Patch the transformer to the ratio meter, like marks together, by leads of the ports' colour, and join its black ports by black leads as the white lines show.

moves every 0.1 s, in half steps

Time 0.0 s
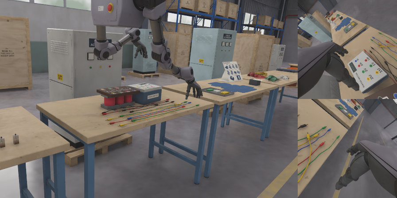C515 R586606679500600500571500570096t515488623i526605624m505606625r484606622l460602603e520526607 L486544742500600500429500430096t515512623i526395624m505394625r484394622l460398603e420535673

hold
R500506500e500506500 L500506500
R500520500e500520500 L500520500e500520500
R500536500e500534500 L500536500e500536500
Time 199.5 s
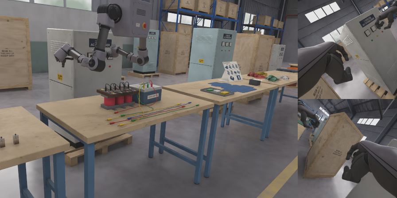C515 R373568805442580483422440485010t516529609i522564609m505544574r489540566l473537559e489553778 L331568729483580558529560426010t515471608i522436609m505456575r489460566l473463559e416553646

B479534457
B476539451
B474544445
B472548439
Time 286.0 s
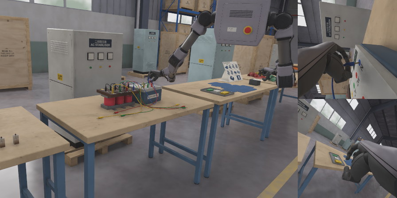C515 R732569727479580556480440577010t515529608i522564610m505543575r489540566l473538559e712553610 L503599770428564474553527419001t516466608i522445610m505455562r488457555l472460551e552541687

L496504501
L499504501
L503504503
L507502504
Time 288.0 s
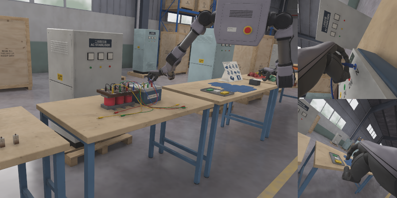C515 R732569727479580556480440577010t515529608i522564610m505543575r489540566l473538559e712553610 L506602772445582485560526424000t511465608i522445610m505455562r488456555l472460551e546539684

L499504501519498471500t507483491i499517489
L499504501517498472500t507481490i499518488
L501508499513498482500i499518487
L503514497t508480489
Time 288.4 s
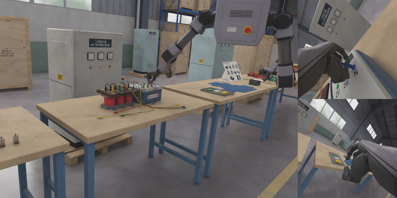C515 R732569727479580556480440577010t515529608i522564610m505543575r489540566l473538559e712553610 L506602773461592494565523428000t509465608i521446611m505455562r488456555l472460551e539534680

L504518499i499518486
L504522496
L504526493
L506530489
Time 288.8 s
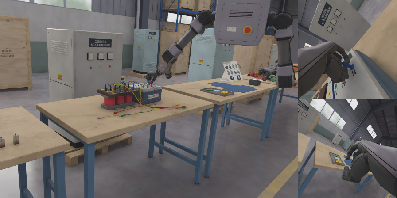C515 R731569727479580556480440577010t515529608i522564610m505543575r489540566l473538559e712553610 L506604773461592496565524428000t508463607i521446610m505455561r488456555l472460551e540535680

L506524492499500499500
L506522492
hold
hold
L503510494t510485492i499516489m500500502r500501501l500500501
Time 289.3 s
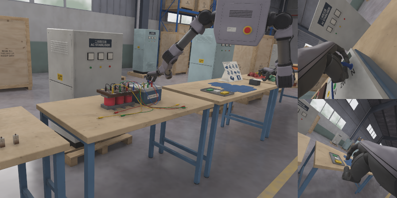C515 R731569727479580557480440577010t515529608i522564610m505543575r489540566l473538559e712553610 L506605773461592496565524428000t508463607i521446610m505455561r488456555l472460551e541536680

L501502499t508493497i500506495m500503504r500502504l500501504
L501500499t506504500i501494499m500500509r500502507l501503506
L503498500t505507501i501490499m500500509r500502509l500501505
L507484504t506508501i501490500m500500509r500502508l500501505
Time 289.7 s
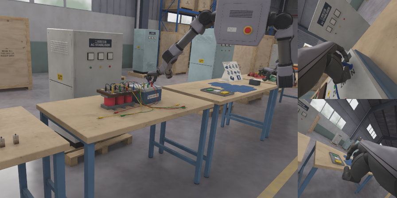C515 R732568727479580556480440577010t515529608i522564610m505543575r489540566l473538559e712553610 L507604773462592495566523428005t513468608i522439609m505456567r489459563l473462557e540535680

L511464506501498501500t504506501m500499510r500501507
L518438510t502502500i500499500m500499510
L527422510500500497500i500501500m500500504r500500501
L551428501490508490500m500501499r500500498
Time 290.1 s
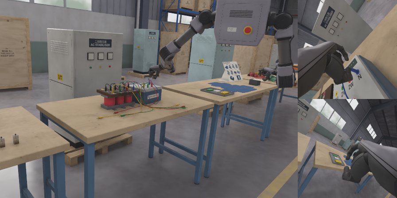C515 R732568727479580556480440577010t515529608i522564610m505543575r489540566l473538559e712553610 L512590775463593496566523428010t515471608i522436609m505456577r489460568l473462559e534530680

L572452491479518484500
L587484483472526480500
L589512480469532477500m500500499
L591528479472536474500
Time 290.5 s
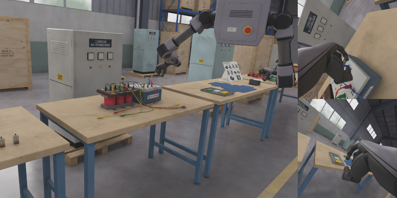C515 R732569727479580556480440577010t515529608i522564610m505543575r489540566l473538559e712553610 L531588770476596483551498414010t515471608i522436609m505457575r489460566l473462559e529526680

L592532480475536474500
L591530482479538476500
L594528484483540474500
L596526485486542474500
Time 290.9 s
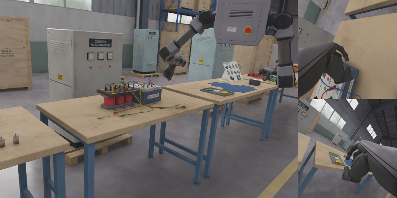C515 R732569727479580556480440577010t515529608i522564610m505543575r489540566l473538559e712553610 L549594766485596475526480406010t515471608i522436609m505456574r489460566l473462559e534530678

L599522485491542473500
L599516487493542473500
L599512490498542472500
L601506492500542472500
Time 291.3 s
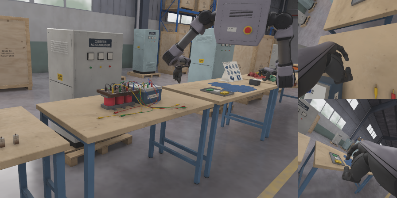C515 R732569727479580556480440577010t515529608i522564610m505543575r489540566l473538559e712553610 L574598763497596474486474405010t515471608i522436609m505456574r489460566l473462559e540537677

L601502492505540473500
L601496494509540472500
L602490496512540472500
L600484497516538473500
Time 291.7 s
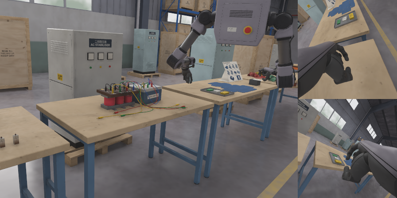C515 R732569727479580556480440577010t515529608i522564610m505543575r489540566l473538559e712553610 L596597762509597479453486413010t515471608i522436609m505456574r489460566l473462559e548542676

L603480497519538473500
L603474497523536472500
L600468500525534471500
L598460500526532472500
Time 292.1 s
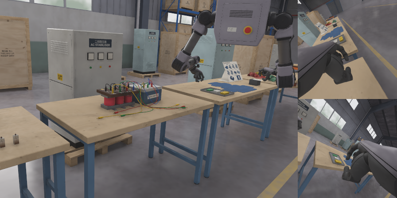C515 R732569727479580556480440577010t515529608i522564610m505543575r489540566l473538559e712553610 L619590762525596492431512428010t515471608i522436609m505456574r489460566l473462559e557547675

L595456503529530475500
L593452501532526475500
L592448503534524472500
L583446503533522474500
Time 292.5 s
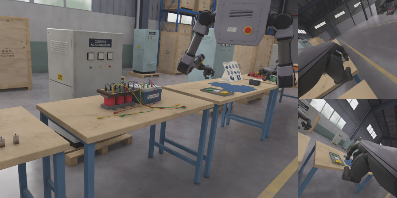C515 R732569727479580556480440577010t515529608i522564610m505543575r489540566l473538559e712553610 L638581763541591506424537447010t515471608i522436609m505456574r489460566l473462559e567551674

L575444503530518476500
L562450501527512479500
L549458502524510482500
L528474500514506489500
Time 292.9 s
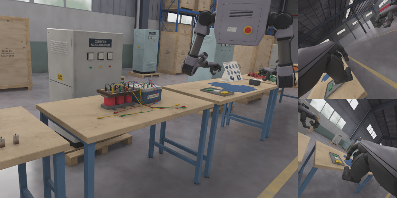C515 R732569727479580556480440577010t515529608i522564610m505543575r489540566l473538559e712553610 L653569764556580520427560466010t515471608i522436609m505456574r489460566l473462559e575553674

hold
L500500500
hold
hold
hold
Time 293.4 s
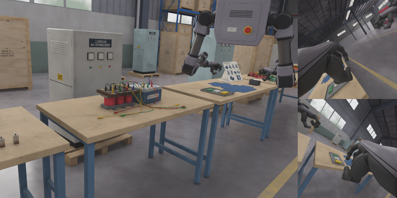C515 R732569727479580556480440577010t515529608i522564610m505543575r489540566l473538559e712553610 L654568764557580520428560466010t515471608i522436609m505456574r489460566l473462559e576553674

B502500503
B507499513
B514498528
B520496542
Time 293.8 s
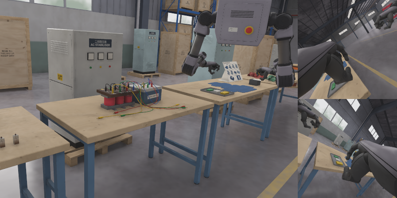C515 R728569735476580555476440576010t515529608i522564610m505543575r489540566l473538559e715553615 L648569768556580523430560462010t515471608i522436609m505456574r489460566l473462559e575553674

B527495554
B532495563
B536495570
B537495574
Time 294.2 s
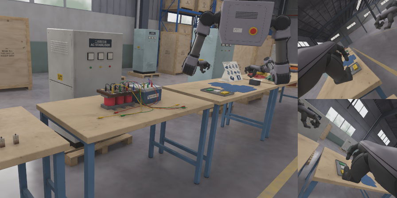C515 R714569763466580549461440570010t515529608i522564610m505543575r489540566l473538559e723553641 L629568779550580534438560449010t515471608i522436609m505456574r489460566l473462559e575553673

B536495572
B534496569
B532496565
B527496555
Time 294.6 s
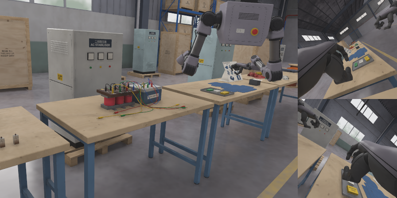C515 R693568788456580541448440561010t515529608i522564610m505543575r489540566l473538559e727553671 L606568787542580543450560438010t515471608i522436609m505456574r489460566l473462559e575553672

B521496543
B515497529
B507499515
B503498508
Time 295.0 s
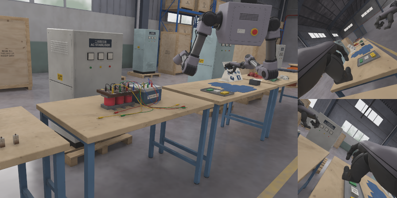C515 R683568797453580538443440556010t515529608i522564610m505543575r489540566l473538559e726553686 L597568789539580546455560434010t515471608i522436609m505456574r489460566l473462559e576553672

B505495514
B511490528
B518486543
B523482556
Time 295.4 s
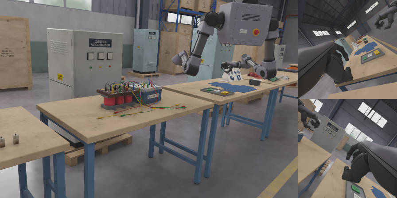C515 R675569804450580533438440551010t515529608i522564610m505543575r489540566l473538559e728553696 L590569788534580550461560430010t515471608i522436609m505456574r489460566l473462559e579553670

B527479565
B529477571
B530478572
B530478572
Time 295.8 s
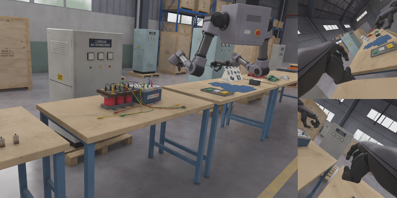C515 R653569820444580522429440537010t515529608i522564610m505543575r489540566l473538559e728553724 L573569786523580556477560424010t515471608i522436609m505456574r489460566l473462559e587553668

B529478570
B525480562
B521483553
B516487539
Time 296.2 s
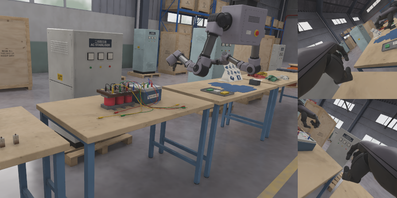C515 R634568828441580512424440524010t515529608i522564610m505543575r489540566l473538559e722553749 L561568782514580559490560421010t515471608i522436609m505456574r489460566l473462559e595553668

B510492525
B504496512
hold
hold
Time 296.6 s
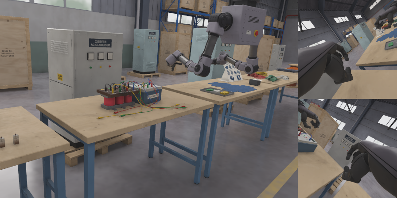C515 R629569830441580510423440521010t515529608i522564610m505543575r489540566l473538559e720553755 L558569780511580559493560420010t515471608i522436609m505456574r489460566l473462559e597553668

hold
hold
hold
L503516486496498496500
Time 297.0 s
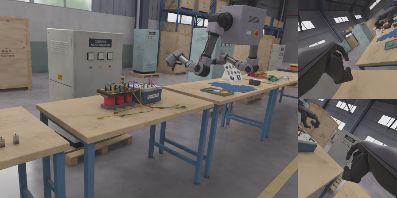C515 R629569830441580510423440521010t515529608i522564610m505543575r489540566l473538559e720553755 L558568780511580559493560420010t515471608i522436609m505456574r489460566l473462559e597553668

L505534470490496490500
L508550453485494487500
L511558445482492484500
L514568434478488480500
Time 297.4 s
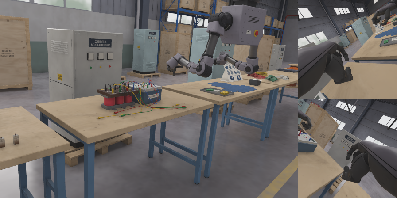C515 R629569830441580510423440521010t515529608i522564610m505543575r489540566l473538559e720553755 L560578771516584552502552415010t515471608i522436609m505456574r489460566l473462559e598552661

L515572427476488478500
L517570425478488480500
L518568424478488480500
L520568420476486478500
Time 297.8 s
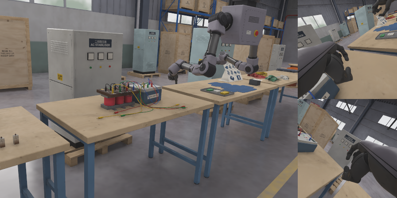C515 R629569830441580510423440521010t515529608i522564610m505543575r489540566l473538559e721553755 L564596752527589537519533408010t515471608i522436609m505456574r489460566l473462559e601549649

L521566418478486480500
L521564415476488481500
L523564414476488481500
L523562417478486483500
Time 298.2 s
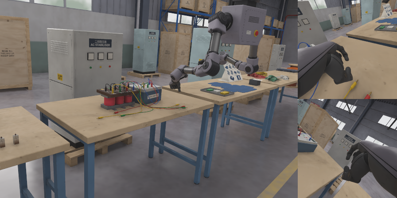C515 R629569830441580510423440521010t515529608i522564610m505543575r489540566l473538559e721553755 L569610733537590525532513406010t515471608i522436609m505456574r489460566l473462559e604545638

L523562417479486484500
L521562418479488484500
L521562424479490487500
L519562434482490490500
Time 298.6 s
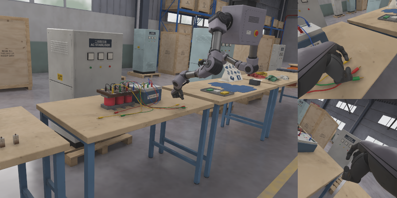C515 R629569830441580510423440521010t515529608i522564610m505543575r489540566l473538559e721553755 L574623716545588515541495409010t515471608i522436609m505456574r489460566l473462559e606542631

L518560447486492491500
L513550468493496496500
L509538486497498497500
L504522496
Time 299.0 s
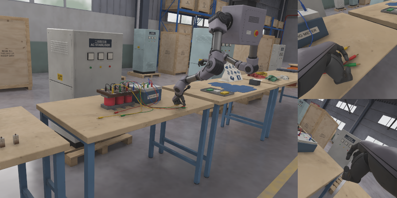C515 R629569830441580510423440521010t515529608i522564610m505543575r489540566l473538559e720553755 L577632710547587513544489411010t515471608i522436609m505456574r489460566l473462559e609542632

hold
hold
hold
L496502507500492500500
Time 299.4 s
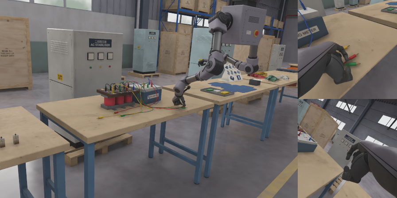C515 R629569830441580510423440521010t515529608i522564610m505543575r489540566l473538559e720553755 L577633709548587512544489411010t515471608i522436609m505456574r489460566l473462559e608543633

L490508513500482500500
L490512513499478501500
L493516510499478501500
L497522506500486500500
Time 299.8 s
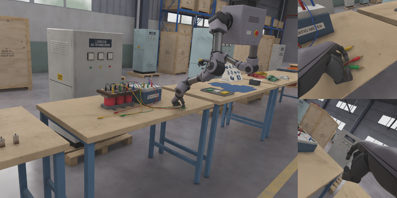C515 R629569830441580510423440521010t515529608i522564610m505543575r489540566l473538559e720553755 L574636712545587519557488419010t515471608i522436609m505456574r489460566l473462559e612544635

L500524503500494500500
L506516503
L515506504
L518504505
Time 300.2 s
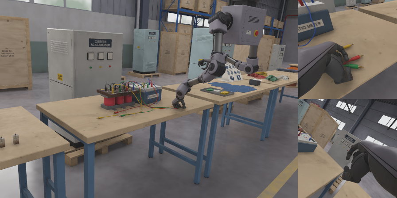C515 R629569830441580510423440521010t515529608i522564610m505543575r489540566l473538559e720553755 L577639713545587520558488420010t515471608i522436609m505456574r489460566l473462559e614546638

L514508503
L507506502
hold
L503502500
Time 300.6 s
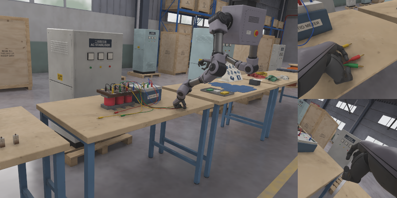C515 R629569830441580510423440521010t515529608i522564610m505543575r489540566l473538559e720553755 L578640713544587520558489420009t515471608i522437609m505456574r489460566l473462559e615546638

Li500499501
hold
Ll500500501
hold
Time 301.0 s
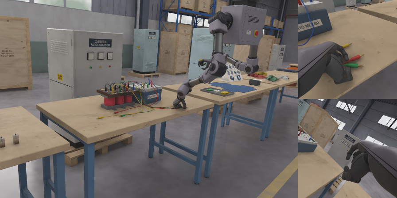C515 R629569830441580510423440521010t515529608i522564610m505543575r489540566l473538559e720553755 L578640713544587520558489420009t515471608i522437609m505456574r489460566l473462559e615546638

hold
hold
hold
hold
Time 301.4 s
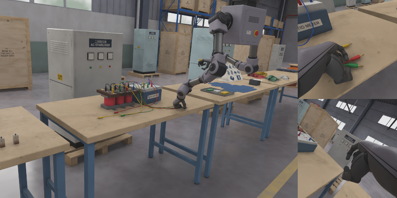C515 R629569830441580510423440521010t515529608i522564610m505543575r489540566l473538559e720553755 L578640713544587520558489420009t515471608i522437609m505456574r489460566l473463560e615546638

Lr500499499
Li500498501
L504498501i500498502
L508490503
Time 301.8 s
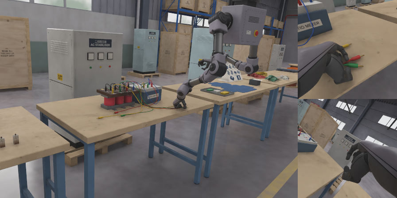C515 R629569830441580510423440521010t515529608i522564610m505543575r489540566l473538559e720553755 L578640713544587520558489420010t515471608i522436610m505456574r489459565l473462560e616546638

L513490504r500501501l500500499
L511502503i500501499
L511512503
hold
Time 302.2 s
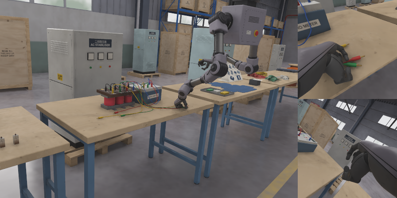C515 R629569830441580510423440521010t515529608i522564610m505543575r489540566l473538559e720553755 L580640714544587520558489420010t515471608i522436610m505456574r489460566l473462559e618546639

L503504500
Ll500500501
hold
hold
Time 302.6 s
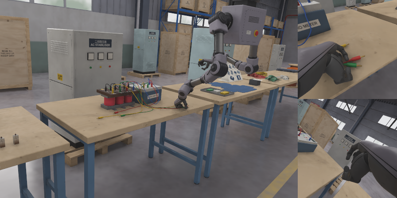C515 R629569830441580510423440521010t515529608i522564610m505543575r489540566l473538559e720553755 L580640714544588520558489420010t515471608i522436609m505456574r489460566l473463560e618546639

hold
L504490499r500499500
L507480499
L517482500
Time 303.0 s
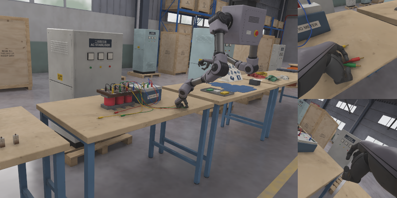C515 R629569830441580510423440521010t515529608i522564610m505543575r489540566l473538559e720553755 L582637714544587520558488420010t515471608i522436610m505456574r489459566l473462560e619546638

L525488503
L528498503r500501500
L527506502
L518516502
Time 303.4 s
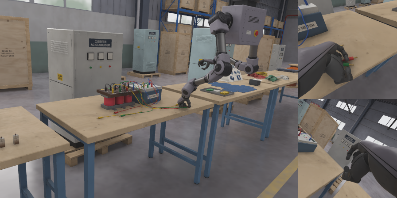C515 R629569830441580510423440521010t515529608i522564610m505543575r489540566l473538559e721553755 L587637715545587520558488420009t515471608i522437609m505456574r489460566l473462560e624545637

L508522503
L499518504
L493516504
L486514500i500493505
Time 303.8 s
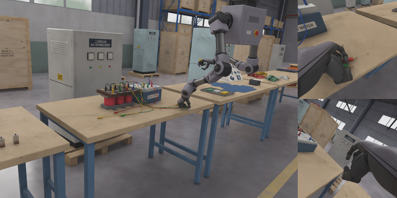C515 R629569830441580510423440521010t515529608i522564610m505543575r489540566l473538559e720553755 L587639717544587521559490420007t515471608i522443605m505456574r489460566l473462560e624546639

L479514493i501491507
L480514488i501488508
L486512491i501487509
L493508496i501490506l500500499
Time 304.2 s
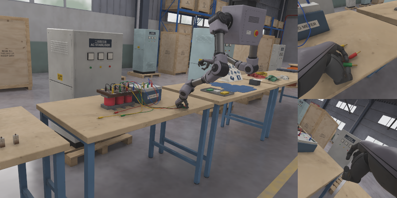C515 R629569830441580510423440521010t515529608i522564610m505543575r489540566l473538559e720553755 L582639715544587521558489420009t515471608i522438609m505456574r489460566l473462560e620546639

Li501490505
Li501490505
hold
hold
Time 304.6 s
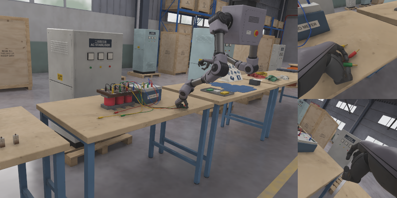C515 R629569830441580510423440521010t515529608i522564610m505543575r489540566l473538559e720553755 L582639715544587521558490419010t515471608i522436610m505456574r489460566l473462559e619546639

hold
L500504500
L500500500
L499500499i501493503
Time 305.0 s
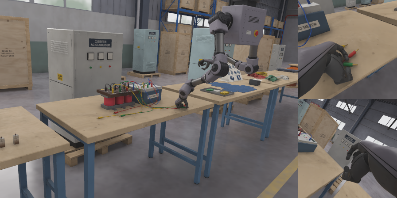C515 R629569830441580510423440521010t515529608i522564610m505543575r489540566l473538559e720553755 L582639715544587520558489420011t515471608i523433612m505456574r489460566l473462559e619546638

L496500499i500495502
L494500494
L494502491i500499500
L496504490i500501499
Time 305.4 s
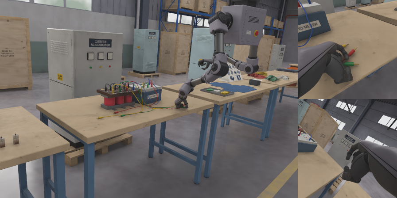C515 R629568830441580510423440521010t515529608i522564610m505543575r489540566l473538559e720553755 L581639713544587520558489420013t515471608i523430613m505456574r489460566l473462559e618546637

L499504490i500503499
L500506494i500504499
L500508497i500504499
L500508500i500503498
